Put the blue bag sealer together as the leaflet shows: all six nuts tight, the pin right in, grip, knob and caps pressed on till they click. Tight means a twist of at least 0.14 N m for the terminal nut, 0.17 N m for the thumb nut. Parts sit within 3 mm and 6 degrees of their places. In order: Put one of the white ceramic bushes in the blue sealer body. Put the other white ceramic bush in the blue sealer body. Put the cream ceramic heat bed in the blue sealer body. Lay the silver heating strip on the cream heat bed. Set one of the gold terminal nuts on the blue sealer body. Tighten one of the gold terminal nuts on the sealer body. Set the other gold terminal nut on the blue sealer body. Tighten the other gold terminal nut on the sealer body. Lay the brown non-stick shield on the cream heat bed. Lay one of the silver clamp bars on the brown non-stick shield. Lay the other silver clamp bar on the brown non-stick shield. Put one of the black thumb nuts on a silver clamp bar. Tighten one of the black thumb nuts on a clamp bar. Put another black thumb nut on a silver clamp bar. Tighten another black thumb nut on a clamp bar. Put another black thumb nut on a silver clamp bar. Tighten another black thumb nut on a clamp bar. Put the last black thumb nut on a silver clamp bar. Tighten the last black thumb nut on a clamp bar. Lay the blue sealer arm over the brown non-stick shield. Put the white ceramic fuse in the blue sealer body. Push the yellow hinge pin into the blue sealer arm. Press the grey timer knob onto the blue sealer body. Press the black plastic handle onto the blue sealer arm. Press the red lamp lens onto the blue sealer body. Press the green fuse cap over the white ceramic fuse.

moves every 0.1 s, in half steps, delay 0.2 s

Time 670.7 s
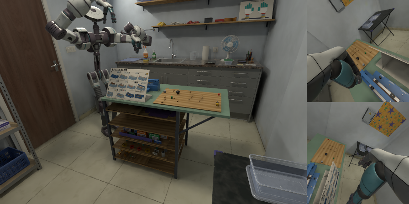C525 R411480616500600500577500436119t521486652i530630654m506630655e302494602 L457547668500600500423500564000t521450653i525433655m508445585e479529786

B505477526
B505479524
B505482522
B504484519
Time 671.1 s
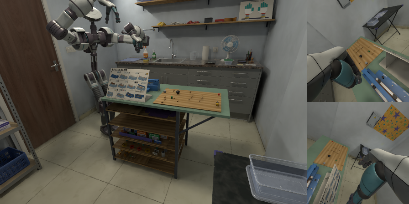C525 R418480614500600500582500443119t521486652i530630654m506630655e311494591 L460547669500600500418500558000t521450653i525433655m508445585e472529789

B503486516
Lt501498499 B503487514
B502490512
B502492509
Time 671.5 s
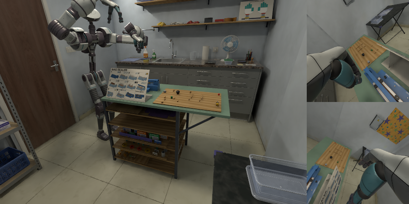C525 R423480613500600500585500447119t521486652i530630654m506630655e318494584 L462547671500600500415500553000t521450653i525433655m508445585e467529791

B501494506
hold
hold
hold
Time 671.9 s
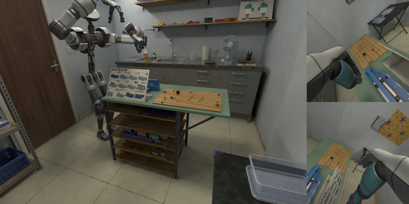C525 R425480613500600500586500449119t521486652i530630654m506630655e321494580 L463547671500600500414500551000t521450653i525433655m508445585e464529792

hold
hold
hold
hold
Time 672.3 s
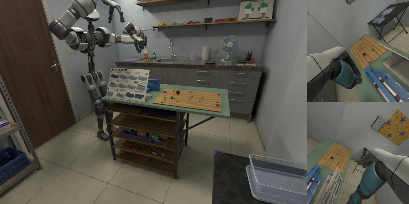C525 R425480613500600500586500449119t521486652i530630654m506630655e321494580 L462547672500600500414500551000t521450653i525433655m508445585e464529792

hold
B500498501
B500495502
B500492504
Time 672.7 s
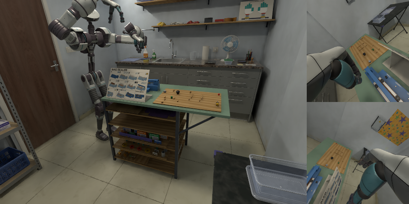C525 R425480613500600500586500449119t521486652i530630654m506630655e321494580 L462547672500600500414500551000t521450653i525433655m508445585e464529792

B499490505
B499488505
B499486506
B500484507
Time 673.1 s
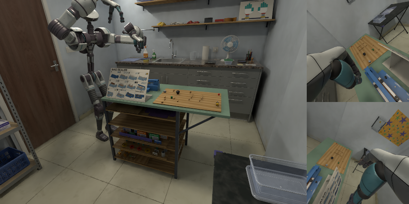C525 R425480611500600500587500450119t521486652i530630654m506630655e321494578 L461547670500600500413500550000t521450653i525433655m508445585e462529791

B500483508
B499481509
B499478510
B499476511
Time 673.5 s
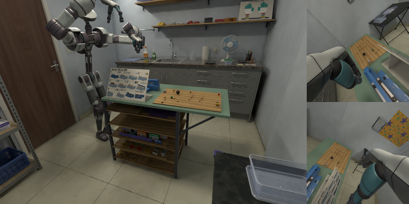C525 R424480608500600500588500452119t521486652i530630654m506630655e321494572 L459547668500600500412500548000t521450653i525433655m508445585e458529789

B499474511
B499473512
B499471513
B499470514
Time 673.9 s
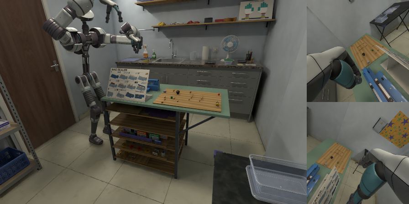C525 R422480603500600500589500455119t521486652i530630654m506630655e321494564 L456547664500600500411500545000t521450653i525433655m508445585e451529785

B499468515
B499467515
B499465516
B499464516
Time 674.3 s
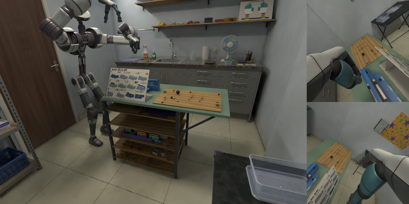C525 R421480597500600500591500459119t521486652i530630654m506630655e321494554 L452547659500600500409500541000t521450653i525433655m508445585e442529779

B499463517
B499462517
B499461518
B499461518
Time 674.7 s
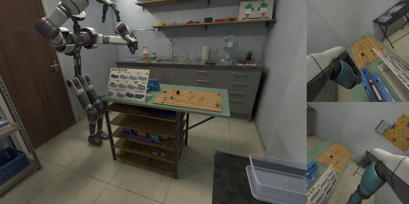C525 R420480589500600500593500463119t521486652i530630654m506630655e322494541 L448547652500600500407500537000t521450653i525433655m508445585e432529773

B499460518
B499460518
B499459518
B499459519
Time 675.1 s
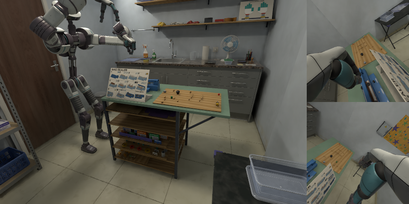C525 R419480580500600500595500468119t521486652i530630654m506630655e324494528 L444547645500600500405500532000t521450653i525433655m508445585e421529765

B498458519
B498459519
B499459518
B499459518
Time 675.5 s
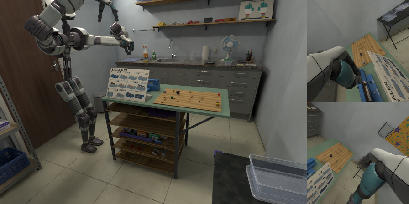C525 R419480571500600500596500474119t521486652i530630654m506630655e327494514 L439547638500600500404500526000t521450653i525433655m508445585e411529756

B499459518
B499460519
B499461518
B499461518
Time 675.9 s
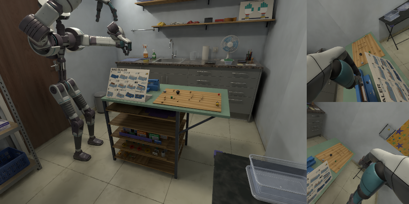C525 R419480562500600500598500479119t521486652i530630654m506630655e330494500 L436547630500600500402500521000t521450653i525433655m508445585e400529746

B499462517
B499463517
B499464516
B499465516
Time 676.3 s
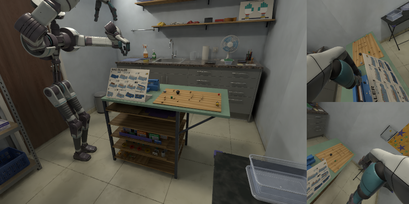C525 R419480554500600500599500484119t521486652i530630654m506630655e334494487 L433547623500600500401500516000t521450653i525433655m508445585e391529737

B499466515
B499468515
B499470514
B499471513
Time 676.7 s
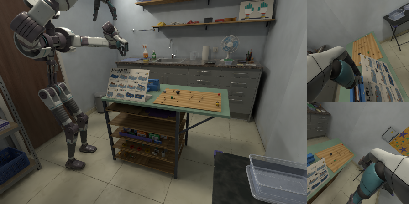C525 R420480547500600500599500489119t521486652i530630654m506630655e338494476 L431547615500600500401500511000t521450653i525433655m508445585e384529727

B499472512
B499474512
B499476511
B499478510
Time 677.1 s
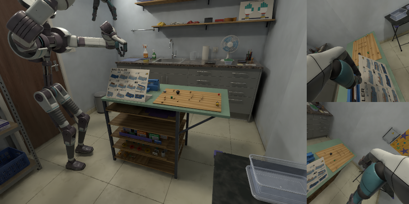C525 R421480541500600500600500493119t521486652i530630654m506630655e342494466 L429547610500600500400500507000t521450653i525433655m508445585e377529720

B499480509
B499482508
B499484507
B500486506
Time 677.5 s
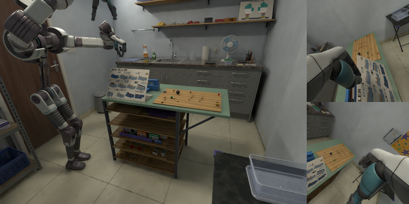C525 R422480536500600500600500496119t521486652i530630654m506630655e346494459 L428547605500600500400500505000t521450653i525433655m508445585e373529713

B500488506
B500490505
B499493503
B500495502
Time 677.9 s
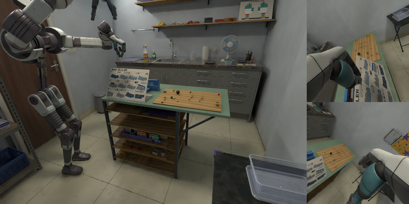C525 R423480533500600500600500498119t521486652i530630654m506630655e348494454 L427547603500600500400500503000t521450653i525433655m508445585e370529709

hold
B500498501
B499498500
B499495500
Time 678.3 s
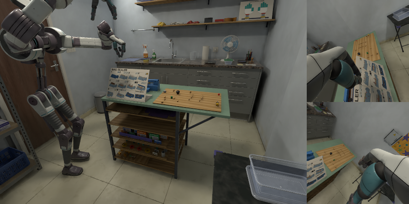C525 R423480532500600500600500498119t521486652i530630654m506630655e349494453 L427547602500600500400500502000t521450653i525433655m508445585e369529708

B500492500
B500489500
B499487500
B498484500
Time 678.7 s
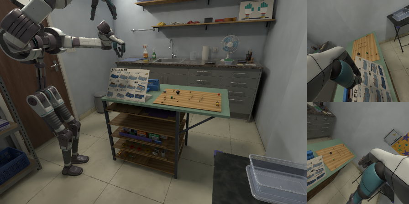C525 R422480531500600500600500498119t521486652i530630654m506630655e349494451 L427547600500600500400500502000t521450653i525433655m508445585e369529706

B498481500
B498479500
B498477500
B498475500
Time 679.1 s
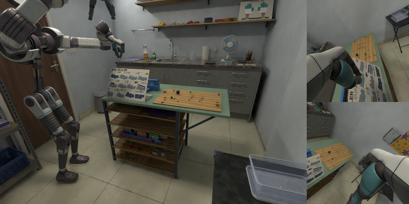C525 R422480523500600500600500498119t521486652i530630654m506630655e348494444 L426547593500600500400500502000t521450653i525433655m508445585e368529699

B498472501
B498470501
B498468500
B498467500
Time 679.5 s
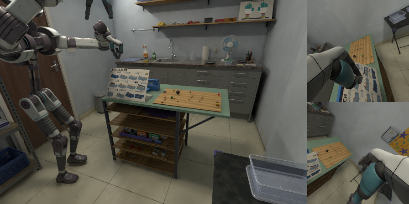C525 R421480512500600500600500498119t521486652i530630654m506630655e347494434 L425547582500600500400500502000t521450653i525433655m508445585e367529689

B497465500
B497464500
B497463500
B497462500
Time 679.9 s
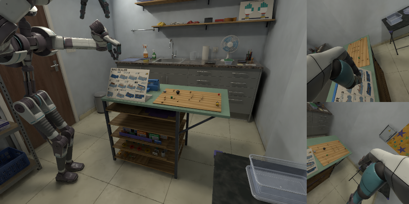C525 R419480498500600500600500498119t521486652i530630654m506630655e346494420 L423547567500600500400500502000t521450653i525433655m508445585e366529675

Lt501497499 B497460500
B497460501
B497460501
B497459500
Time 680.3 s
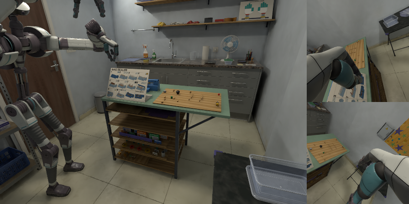C525 R418480481500600500600500498119t521486652i530630654m506630655e344494403 L422547551500600500400500502000t521450653i525433655m508445585e364529658

B497459500
B497460500
B496460500
B496461500
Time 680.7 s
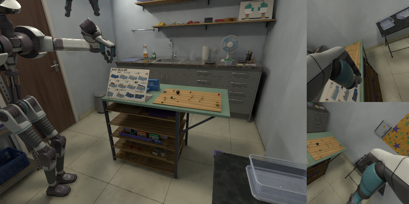C525 R416480462500600500600500498119t521486652i530630654m506630655e342494382 L420547531500600500400500502000t521450653i525433655m508445585e362529637

B497461501
B498462501
B497464500
Lt501498499 B497465500
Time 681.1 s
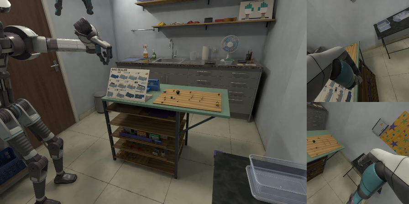C525 R414480447500600500600500499119t521486652i530630654m506630655e341494369 L418547517500600500400500502000t521450653i525433655m508445585e360529624

B497466500
B498468500
B498470500
B498472500
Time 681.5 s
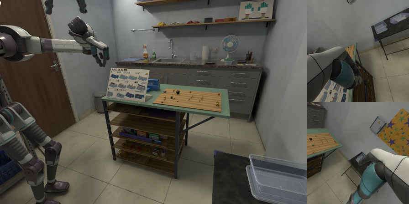C525 R413480432500600500600500499119t521486652i530630654m506630655e339494354 L417547502500600500400500502000t521450652i525433655m508445585e359529609

B498474500
B498477500
B498479501
B498481501
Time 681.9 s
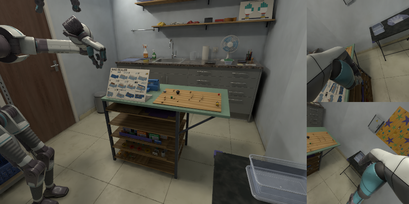C525 R412480420500600500600500499119t521486652i530630654m506630655e338494342 L416547490500600500400500502000t521450652i525433655m508445585e358529597

B499484500
B499486500
B499489500
B499492500
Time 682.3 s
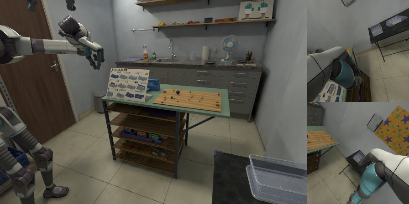C525 R411480413500600500600500499119t521486652i530630654m506630655e338494334 L415547483500600500400500502000t521450652i525433655m508445585e356529589

B500495500
hold
hold
hold
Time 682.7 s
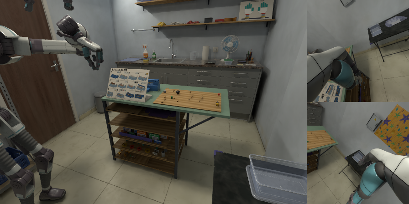C525 R411480410500600500600500499119t521486652i530630654m506630655e337494330 L414547479500600500400500501000t521450652i525433655m508445585e356529585

hold
hold
hold
Lt500498500i500501500
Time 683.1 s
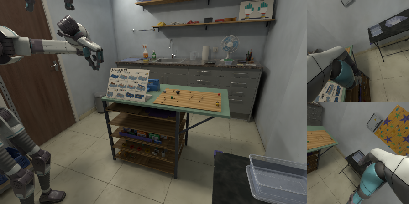C525 R411480411500600500600500499119t521486652i530630654m506630655e337494330 L415547480500600500400500501000t521450652i525433655m508445585e356529585

Lt500508503i498487503m500500501
Lt500527505i497468504m500501504
Lt501544503i497449500m500501506
Lt501549497i499460497m500500503
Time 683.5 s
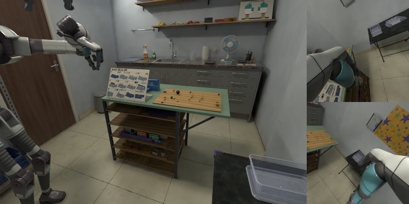C525 R411480410500600500600500499119t521486652i530630654m506630655e337494330 L414547480500600500400500501000t521455654i524426657m508445585e356529585

Lt501532496i500470494m500500503
Lt500521495m500500503
Lm500500503
hold
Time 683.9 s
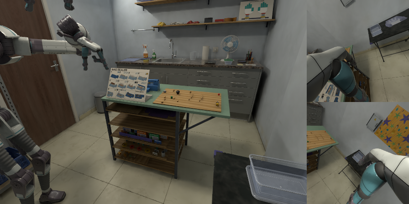C525 R411480410500600500600500499119t521486652i530630654m506630655e337494330 L415547480500600500400500501075t522506654i522375654m508446591e356529585

hold
hold
L499520493t500491502i500509502
L497542483t500487502i500513502
L494572471t500486501i500514501
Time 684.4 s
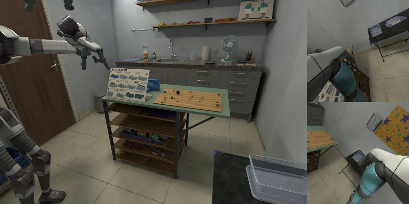C525 R411480410500600500600500499119t521486652i530630654m506630655e337494330 L415547480500600500400500501085t522513652i522371653m508446593e356529585

L493590463500498500500t500488500i500511500
L492608458t500490500i500510500e503552475
L490614453t500491499i500510497e502554472
L490616453t500491495i500511491e502558470
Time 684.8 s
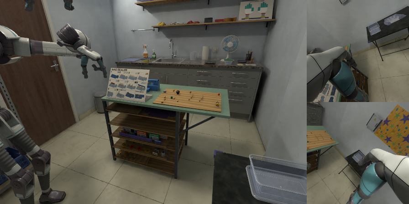C525 R411480410500600500600500499119t521486652i530630654m506630655e337494330 L414561474499600500400499501060t522497653i522388655m508446593e357537582

L490616453498498499500t501489488i501510486e501562467
L489616454t502489483i503509484e497562465
L490616453i503508490e496562462
L489618454501498498500t501494492i502509496e495560460
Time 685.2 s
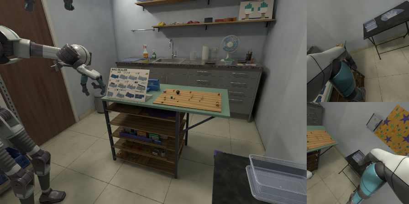C525 R411480410500600500600500499119t521486652i530630654m506630655e337494330 L412586464499600500400499500039t522484648i522403645m508446593e357549575

L487620454t500493496i501509499e493562459
L492616454t500490498i500506500e490560457
L492616454499498497500i500505500e488560456
L490616453t500494500i500505500e487558454
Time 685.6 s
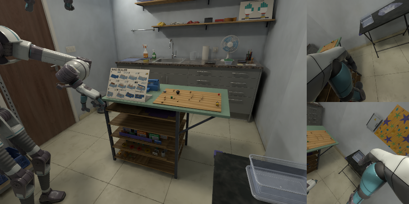C525 R411480410500600500600500499119t521486652i530630654m506630655e337494330 L410611455499600501400499498023t524474634i525415636m508446593e357562566

L487618454t500498500i500501499e486558451
L490616453498498499500t501500499i501505498m500500498e484556450
L492616454t500503500i500501500m500499500e482556446
L492616454t500499500e481554444
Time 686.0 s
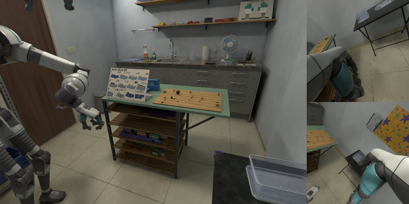C525 R411480410500600500600500499119t521486652i530630654m506630655e337494330 L408636444499600501400500497012t524465633i526420635m508446593e354574556

L490616453t500499500i500501500m500500501e478552440
L489618454499498497500t500493498i501507498m500501498e475552437
L492616454t500499500i500499500m500501500e474550434
L492616454i500498501m500500501e472548430
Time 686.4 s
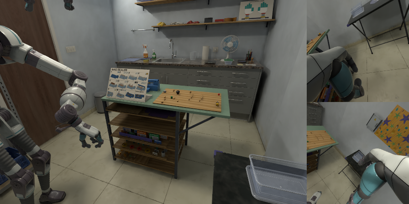C525 R411480410500600500600500499119t521486652i530630654m506630655e337494330 L406661434499600500400499496012t524465633i526422635m509445593e350586544

L491614455498498499500t500500501e469546427
L492604458e470540430
L492592462e470534434
L495568473e476524448
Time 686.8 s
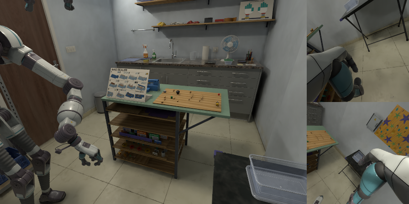C525 R411480410500600500600500499119t521486652i530630654m506630655e337494330 L404686424499600500400499495009t524464633i527422635m509446593e344596528

L499544484e485514466
L501522494
hold
hold
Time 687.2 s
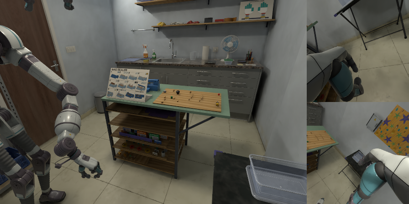C525 R411480410500600500600500499119t521486652i530630654m506630655e337494330 L403702418499600500400499495008t524463633i527422635m509446593e339601516

hold
R500502500
R503508499 L496506500
R504516500e507516499 L494516499e502516501
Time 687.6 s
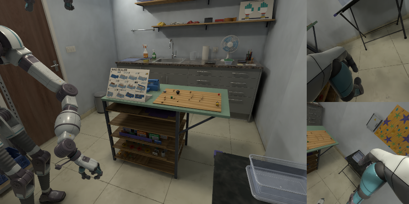C525 R411480410500600500600500499119t521486652i530630654m506630655e337494330 L403702418500600500400500495008t524463633i527422635m509446593e339601516

R504524500499500502500e514526498 L492526498e505528504
R504532500e521536499 L493532501501500503500e507540508
R504530500e519538498 L502528501e511542510
R502538501501500503500e521546497 L500536500e512550508
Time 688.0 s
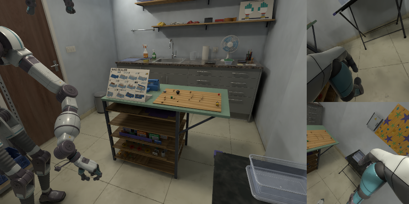C525 R412484410499600500600501499119t521486652i530630654m506630655e339497330 L401706418499600500400499495008t524463633i527422635m509446593e339604516

R500542500e523552498 L496544498e511558510
R498546499500500500500e521554497 L501544498e511560510
R500550500e517556497 L503548499e506560505
R500548500e517554497 L502550501e505558504
